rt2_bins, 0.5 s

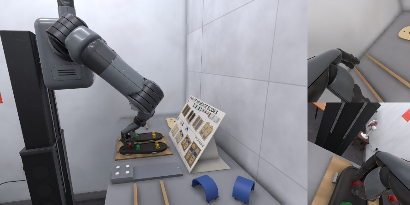R 264 48 42, 0 1 -100, -92 40 0, 7, tips 17 35 124, 24 58 125, 6 58 124, -14 43 56. L 360 404 172, 0 0 -100, -40 -92 0, 96, tips 17 12 122, 29 -106 124, 6 -107 125, -13 -40 67. Base. Camera 174 -812 479, 26 94 -23, 96 -27 -3

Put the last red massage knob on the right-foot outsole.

0 128 128 126 128 128 128 255 127 120 131 129 133 130 128 132 130 128 128 128 128 128 128 128 128 128 0 128 128 128 128 128 128 128 128 128 128 128 128 128 128 128
